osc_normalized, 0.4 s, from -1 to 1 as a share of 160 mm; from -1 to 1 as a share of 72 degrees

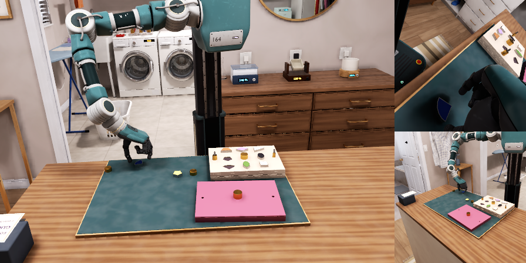R 271 -379 930, 0 0 -100, 1 100 0, 34, tips 15 13 124, 15 81 125, 6 43 74, -10 40 66, -22 39 59. Base. Camera 1405 -462 1495, -89 24 -39, 27 96 -4

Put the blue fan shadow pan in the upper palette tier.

[-0.034, -0.033, 0.025, 0.001, 0.001, -0.014, 0.28, 0.000, 0.000, 0.000, 0.000, 0.000, 0.000, 0.000, 0.000, 0.000, 0.000, 0.000, 0.000, 0.000, 0.000, 0.000, 0.000, 0.000, 0.000]
